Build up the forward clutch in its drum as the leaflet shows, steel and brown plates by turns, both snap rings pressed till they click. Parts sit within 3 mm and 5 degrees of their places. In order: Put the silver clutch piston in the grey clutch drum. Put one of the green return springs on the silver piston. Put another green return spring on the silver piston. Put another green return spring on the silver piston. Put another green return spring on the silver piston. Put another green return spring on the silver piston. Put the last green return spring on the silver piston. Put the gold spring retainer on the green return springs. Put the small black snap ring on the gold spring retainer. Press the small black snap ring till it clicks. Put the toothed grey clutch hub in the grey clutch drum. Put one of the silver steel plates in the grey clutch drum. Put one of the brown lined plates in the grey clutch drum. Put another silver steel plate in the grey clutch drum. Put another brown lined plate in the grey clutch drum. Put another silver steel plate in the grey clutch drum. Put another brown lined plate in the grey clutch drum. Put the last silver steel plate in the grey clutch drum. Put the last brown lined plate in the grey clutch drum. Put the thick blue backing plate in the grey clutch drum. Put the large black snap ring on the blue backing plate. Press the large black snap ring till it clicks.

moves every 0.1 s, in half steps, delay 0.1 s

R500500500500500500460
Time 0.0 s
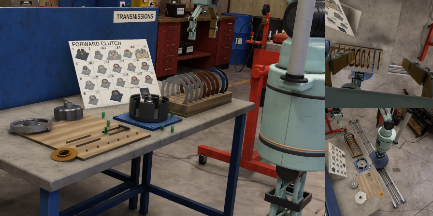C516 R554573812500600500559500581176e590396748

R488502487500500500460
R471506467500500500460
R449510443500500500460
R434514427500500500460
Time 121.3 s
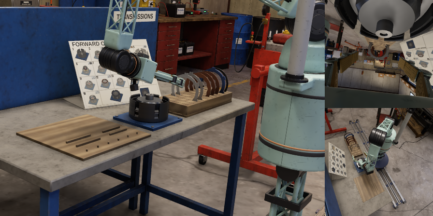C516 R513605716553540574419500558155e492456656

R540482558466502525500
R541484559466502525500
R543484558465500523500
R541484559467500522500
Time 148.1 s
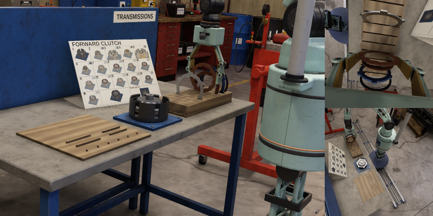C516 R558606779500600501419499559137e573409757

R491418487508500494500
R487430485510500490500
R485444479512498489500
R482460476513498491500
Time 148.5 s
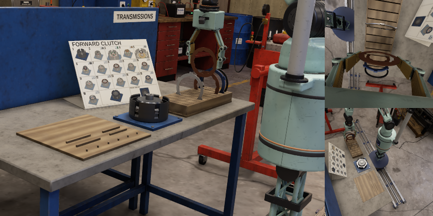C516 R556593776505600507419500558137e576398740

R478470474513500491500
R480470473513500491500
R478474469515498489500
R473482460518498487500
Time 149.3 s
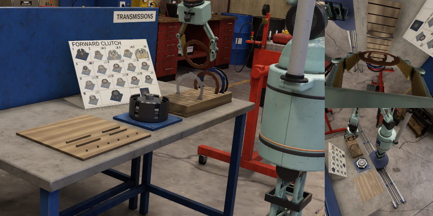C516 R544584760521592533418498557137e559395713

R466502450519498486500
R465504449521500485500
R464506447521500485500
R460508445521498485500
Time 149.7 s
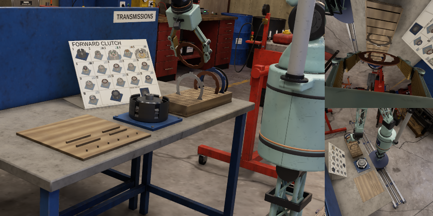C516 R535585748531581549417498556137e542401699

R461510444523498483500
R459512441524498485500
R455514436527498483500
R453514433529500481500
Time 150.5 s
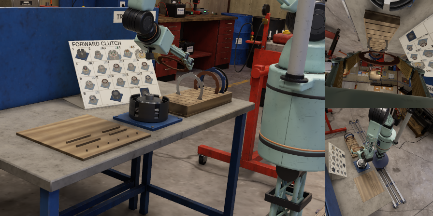C516 R517590721547547575415499553137e504435660

R448526426532498479500
R452530431532496479500
R453534436530496480500
R456542440529496481500
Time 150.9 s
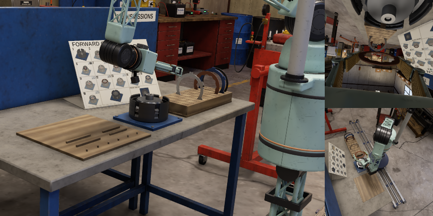C516 R505597703551519584415500552137e490463640

R460548445527496483500
R466562453524496485500
R473574463517498490500
R483566480508498494500
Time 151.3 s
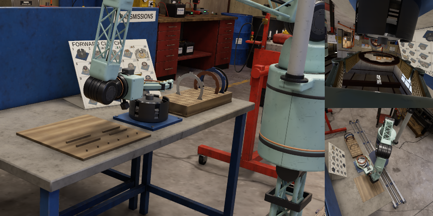C516 R498608694552501586414500552137e482492629

R494548495502498499500
R501526504
hold
R500502503
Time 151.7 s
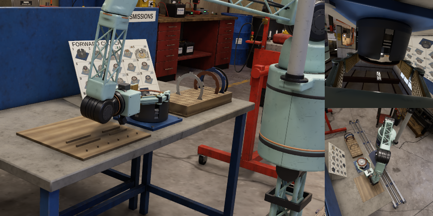C516 R498615693551500586414500551137e481500627

hold
hold
hold
R500508500
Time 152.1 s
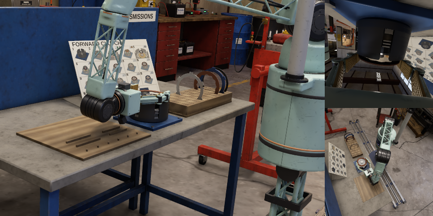C516 R497615693551501586414500551137e481500628

R498514501500502500500
R500512503
R501504502500500500511
hold
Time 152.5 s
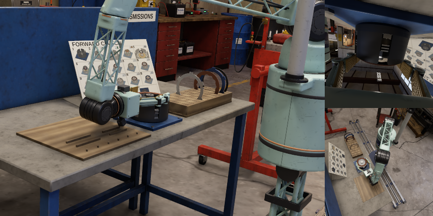C516 R498617694552500586414500552137e480502628

hold
hold
hold
hold
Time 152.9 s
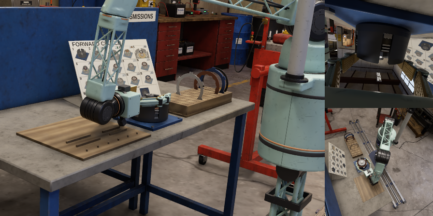C516 R497617693551500586414500551148e480502628

R501498502500500500508
R509480513497500502500
R517462527492500506500
R530458540481502511500
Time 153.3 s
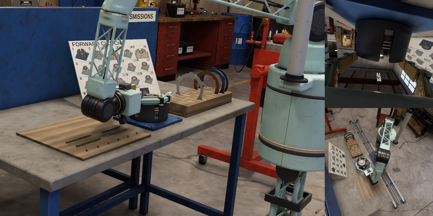C516 R499613696551503586414500551156e481495630

R534468547473504517500
R534474547468504521500
R533478545465504523500
R531480542465504523500
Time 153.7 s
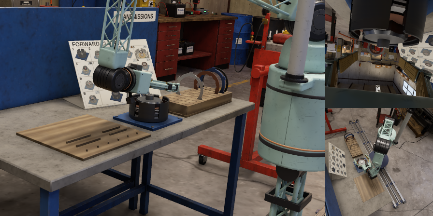C516 R506607706550527582415499552156e488468641

R534482542465504523500
R532484544464502522500
R533482545465502520500
R533482545467504522500
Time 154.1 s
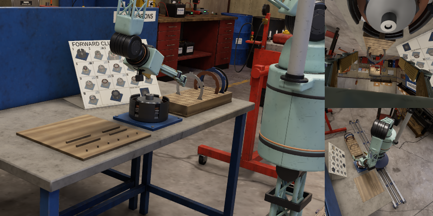C516 R513604716544554572415498553156e499443657

R532484544467504522500
R533484545465504520500
R532486546465504520500
R533486548467504522500
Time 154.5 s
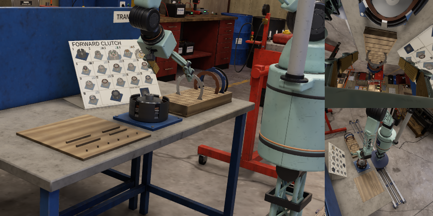C516 R520601725535575556417498555156e515422677

R534486547467502522500
R532488544468502521500
R531488542470502520500
R530490540471502519500
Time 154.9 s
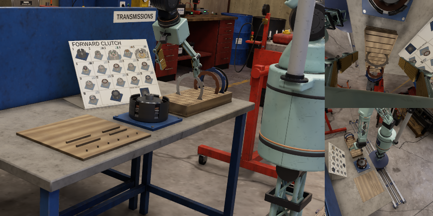C516 R527598735523590536417499556156e534407697

R528492539473502517500
R527494537475502516500
R522496531479502513500
R520496527483502510500
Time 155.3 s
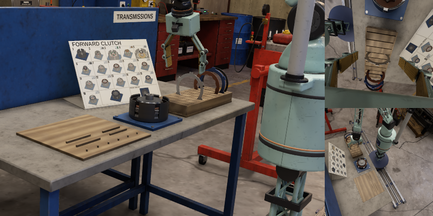C516 R533597742512597519418499557156e549400713

R518498524484502509500
R518498524485500511500
R518498524487500509500
R519500526489500508500
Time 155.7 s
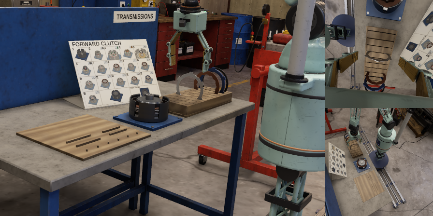C516 R537596748504600507419500558156e558398723

R519500526489500505500
R519500526489500505500
R517506523492500506500
R514516519
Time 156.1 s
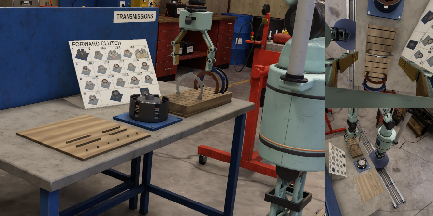C516 R541597754500600500419500558156e564399731

R508518511498500501500
R504510505
hold
R500500500
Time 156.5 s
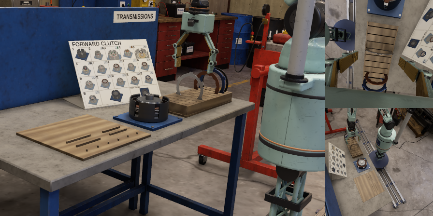C516 R542599755500600500419500558156e564400735

hold
hold
hold
R499520498
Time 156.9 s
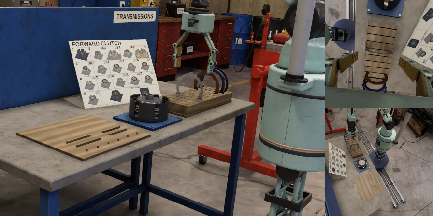C516 R542599755500600500419500558156e564400735

R499544498
R497570500
R500582500
R500578500
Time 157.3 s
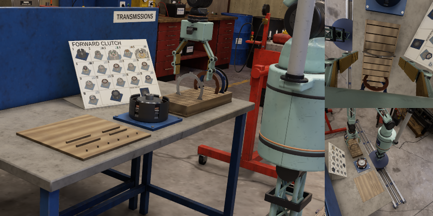C516 R542615754500600499419501558156e554411743

R500566500
R502544499
R500530500
R502514499
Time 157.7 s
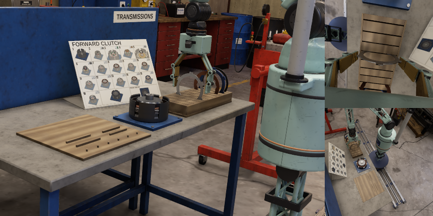C516 R542623754500600500419501558156e547421750

hold
R500500500
R500500500500502500475
hold
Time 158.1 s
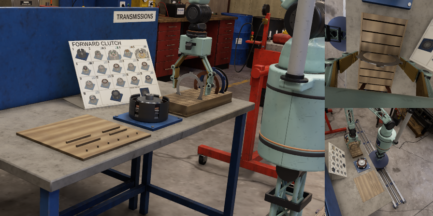C516 R542624754500600500419500558156e546421750

R500500500500500500500
hold
hold
hold
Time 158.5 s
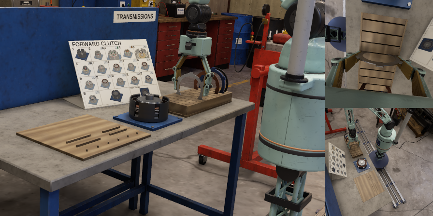C516 R542624754500600500419500558139e546421750

R500496500
R500474500
R500446500500500500490
R500418500
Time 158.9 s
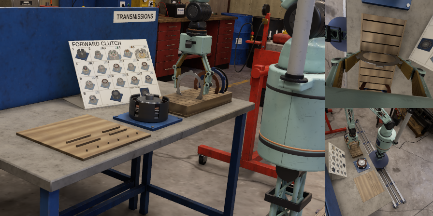C516 R542618754500600500419500558139e550416747

R499408498
R493434490500500497500
R488472484504500495500
R484496482505500494500
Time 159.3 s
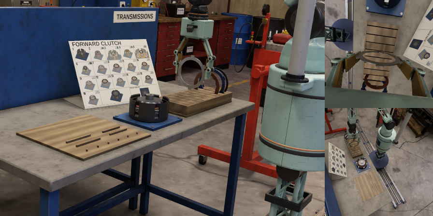C516 R540605753501600501419500559138e558405736

R486494481506500495500
R486492481508500497500
R486496481508500497500
R487496479505500494500
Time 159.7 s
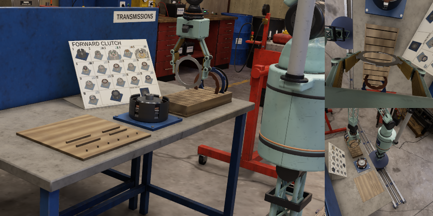C516 R537604749505600507419500559138e553404729

R485496476508500491500
R484498475513500491500
R482500476516500488500
R481498474519500486500
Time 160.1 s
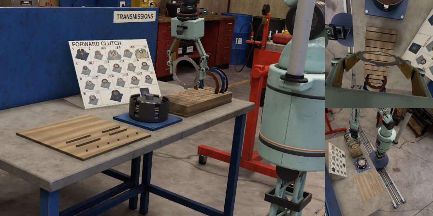C516 R534603744511598515419500559138e546405719

R476500471523500483500
R472502466527498483500
R469502461529498481500
R469502458529500479500
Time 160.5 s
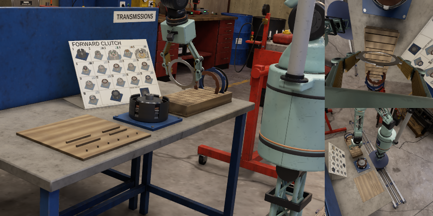C516 R528604736525590535419500558138e532410702

R471502457529500479500
R470504455531500478500
R468504456531498478500
R467506455531498478500
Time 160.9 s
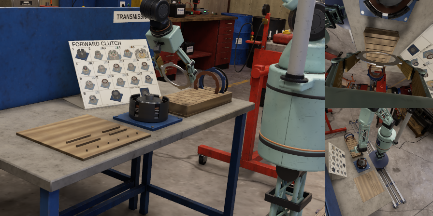C516 R522604728537578551419500559138e515423682

R468506456529500479500
R470506455530500480500
R471506457531500478500
R468508456531498478500
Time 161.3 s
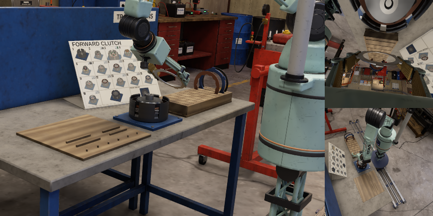C516 R516605718548558565419500559138e500440664

R468510456531498478500
R470508455532498479500
R468510456532498479500
R468510456531498478500
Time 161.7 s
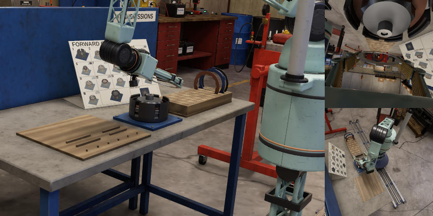C516 R508606708555534576419500559138e489462648

R469512458531498478500
R469514458531498478500
R466520453529498479500
R464528452524500482500
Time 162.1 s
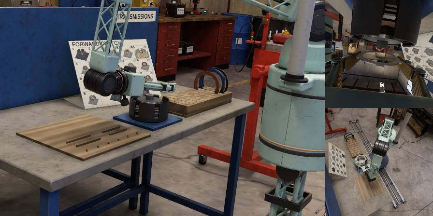C516 R501609698558509581419500559138e482487637

R475530466516498488500
R488530487
R497520500
hold
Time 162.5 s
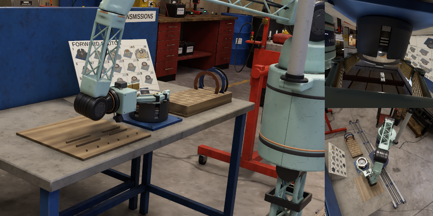C516 R498615693558499582418500558138e479502632

hold
hold
hold
R501508502
